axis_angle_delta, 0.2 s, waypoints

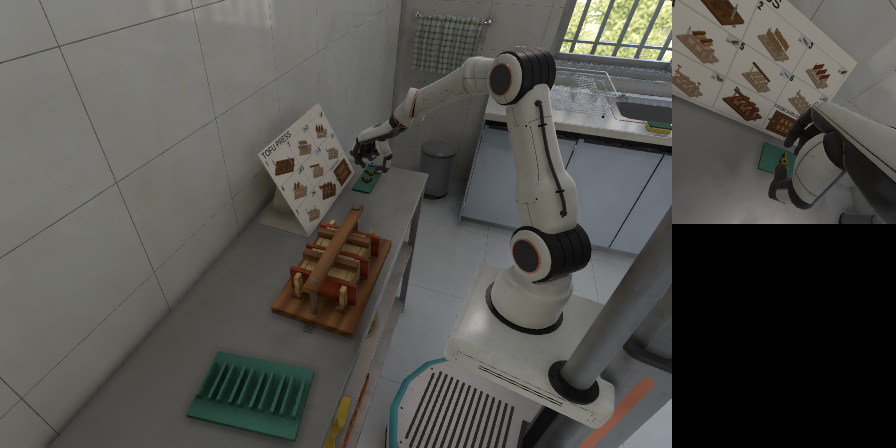R 639 -343 95, -1 1 -100, 100 -7 -1, 19, tips 24 38 155, 24 95 157, 9 62 105, -14 57 94, -30 56 84. Base. Camera 137 736 799, 40 -67 -63, -86 -51 0

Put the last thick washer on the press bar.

position: 1.6 -5.1 -1.2; rotation: -0.16 -0.05 -0.99 5.6; gripper: 2.0; thumb: 0.0 0.0 0.0; middle: 0.0 0.0 0.0; ring: 0.0 0.0 0.0; little: 0.0 0.0 0.0
base: 0.0 0.0 0.0
